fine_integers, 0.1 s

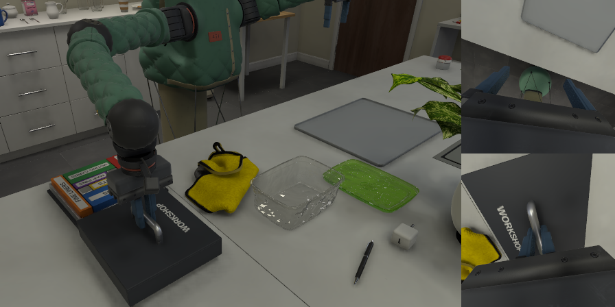R 810 -902 85, 0 0 -100, -13 -99 0, 13. L 634 96 306, 0 0 -100, 0 -100 0, 110. Base. Camera 1334 -1222 573, -59 64 -50, 73 68 0
80973,-90169,8495,31321,-1997,-70,1318,63442,9646,30602,-31387,1,40,11000,0,0,0

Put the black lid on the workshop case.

80281,-89968,12763,31374,-1038,-79,41,63366,9709,30638,-31403,1,33,11000,2,-2,0
